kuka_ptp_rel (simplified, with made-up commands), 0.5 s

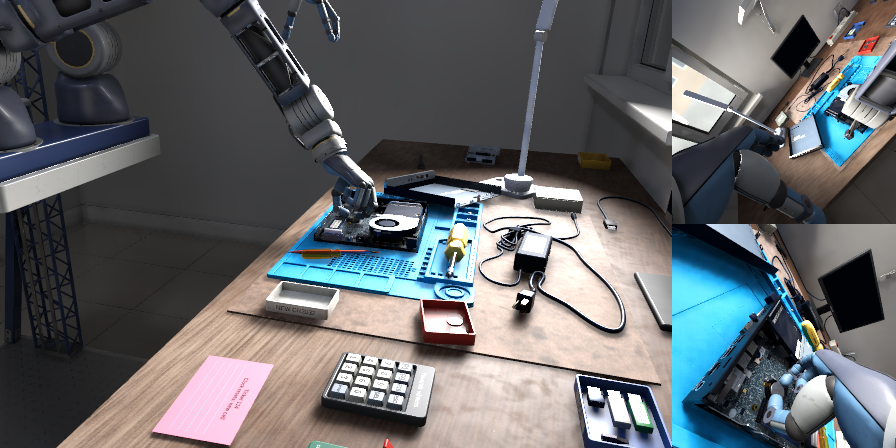R joints -27 61 -2 84 105 -31 -80, 797 54 18, -1 -21 -98, 98 -22 4, 8, tips 14 24 91, 15 52 92, 6 38 53, -8 36 47. L joints 17 5 -6 116 32 27 -47, 642 261 327, 0 0 -100, -100 0 0, 81, tips 13 10 103, 18 -89 104, 3 -89 105, -11 -90 102. Torso joints 506. Camera 1026 -882 362, -25 90 -35, 96 28 2

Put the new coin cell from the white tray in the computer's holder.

R: PTP_REL {A1 -0.23, A2 0.55, A3 0.16, A4 -0.52, A5 0.04, A6 -0.28, A7 0.18}
R: GRIP(0.0)
